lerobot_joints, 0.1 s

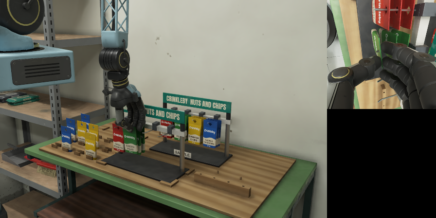R joints -21 50 -3 138 -1 -24 7, 511 148 198, 28 7 -96, 93 22 29, 0, tips 0 -11 175, 30 6 177, 0 10 178, -30 7 177. Torso joints 874. Camera -186 -925 614, 60 75 -26, 78 -62 0
{"j1.pos": -21.3, "j2.pos": 49.5, "j3.pos": -2.5, "j4.pos": 137.5, "j5.pos": -1.0, "j6.pos": -23.9, "j7.pos": 7.2, "grip.pos": 0, "thumb_x.pos": 0.0, "thumb_y.pos": -11.4, "thumb_z.pos": 175.3, "index_x.pos": 30.3, "index_y.pos": 6.4, "index_z.pos": 177.4, "middle_x.pos": 0.0, "middle_y.pos": 10.2, "middle_z.pos": 178.1, "ring_x.pos": -30.3, "ring_y.pos": 7.2, "ring_z.pos": 177.2, "t1.pos": 873.5}

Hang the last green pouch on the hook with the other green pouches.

{"j1.pos": -21.1, "j2.pos": 49.6, "j3.pos": -2.5, "j4.pos": 136.3, "j5.pos": -1.1, "j6.pos": -22.9, "j7.pos": 7.2, "grip.pos": 0, "thumb_x.pos": 0.0, "thumb_y.pos": -8.1, "thumb_z.pos": 173.5, "index_x.pos": 30.3, "index_y.pos": 5.4, "index_z.pos": 177.0, "middle_x.pos": 0.0, "middle_y.pos": 6.1, "middle_z.pos": 176.5, "ring_x.pos": -30.3, "ring_y.pos": 7.2, "ring_z.pos": 177.3, "t1.pos": 873.6}
